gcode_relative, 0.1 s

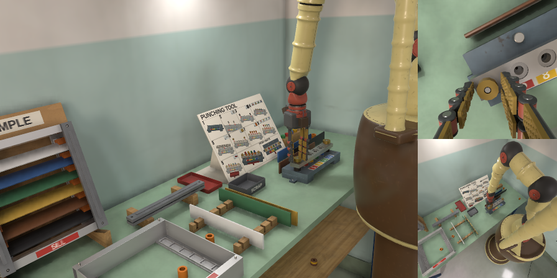R 441 122 920, -1 0 -100, -6 -100 0, 40. Base. Camera -640 997 1483, 86 -40 -33, -44 -89 -7

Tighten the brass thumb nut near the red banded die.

G91 G1 X-0.4 Y0.0 Z0.0 A0.0 B0.0 C0.6 S40.2
